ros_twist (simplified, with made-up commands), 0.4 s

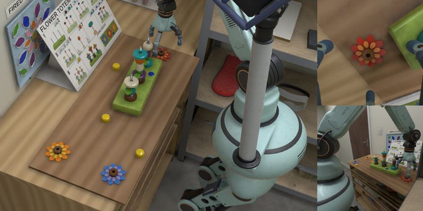R 427 -217 85, -1 1 -100, 81 58 0, 129, tips 0 -73 147, 62 36 148, -62 36 147. Base. Camera -184 1170 1378, 26 -62 -74, -88 -47 8

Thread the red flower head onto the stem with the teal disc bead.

twist: {linear: {x: 0.004, y: -0.008, z: -0.011}, angular: {x: 0.00, y: 0.00, z: 0.85}}
gripper: {position: 0.103}
thumb: {thumb_x: 0.000, thumb_y: 0.019, thumb_z: -0.001}
index: {index_x: -0.031, index_y: -0.019, index_z: 0.000}
middle: {middle_x: 0.028, middle_y: -0.016, middle_z: -0.001}
cmd_vel: {linear: {x: 0.000, y: 0.000}, angular: {z: 0.000}}
